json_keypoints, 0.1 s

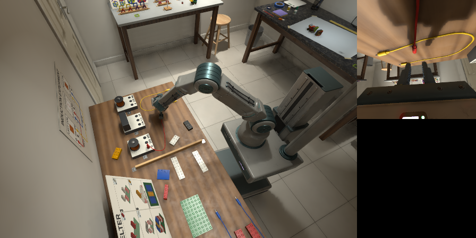R 475 -420 59, -12 -73 -67, 99 -16 0, 26. Base. Camera 597 372 957, -17 -55 -82, -96 29 0
{"arm": {"points": [489.7, -332.1, 139.1, 452.4, -416.1, 58.7, 497.5, -423.6, 58.5]}, "base": [0.0, 0.0, 0.000]}

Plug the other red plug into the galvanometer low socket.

{"arm": {"points": [489.0, -331.2, 139.3, 451.6, -415.0, 58.6, 497.2, -422.5, 58.5]}}
